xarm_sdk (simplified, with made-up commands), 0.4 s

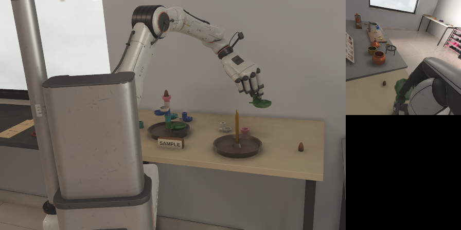R 500 -506 223, 16 -32 -93, -90 -43 0, 10, tips 22 43 176, 22 84 178, 9 64 89, -14 61 79, -31 60 72. Camera -998 -198 668, 95 2 -32, 0 -100 -6
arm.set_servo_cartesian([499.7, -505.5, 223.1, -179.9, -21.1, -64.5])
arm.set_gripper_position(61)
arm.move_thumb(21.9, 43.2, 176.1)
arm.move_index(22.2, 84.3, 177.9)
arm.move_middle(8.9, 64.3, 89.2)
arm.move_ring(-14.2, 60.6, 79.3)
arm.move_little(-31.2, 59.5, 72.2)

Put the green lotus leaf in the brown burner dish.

arm.set_servo_cartesian([488.7, -473.3, 229.8, -180.3, -20.5, -82.2])
arm.set_gripper_position(0)
arm.move_thumb(22.4, 70.1, 167.1)
arm.move_index(26.4, 58.6, 167.6)
arm.move_middle(8.7, 64.4, 89.2)
arm.move_ring(-14.4, 61.0, 78.8)
arm.move_little(-30.6, 59.5, 72.2)
